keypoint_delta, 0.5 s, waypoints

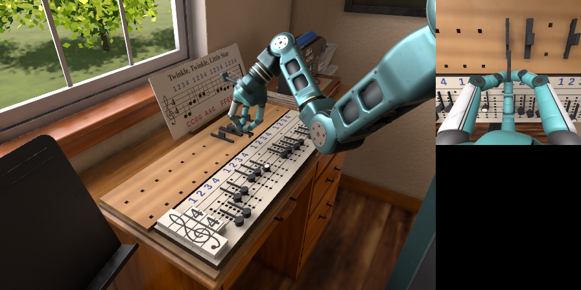R 60 433 790, -18 97 14, 90 11 41, 4, tips 0 -9 152, 10 6 151, -9 5 151. Base. Camera 528, -2 53 85, 100 3 0

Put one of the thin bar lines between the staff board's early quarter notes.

R495501374506501501498500497t500511494i488492492m510493493 B500500500
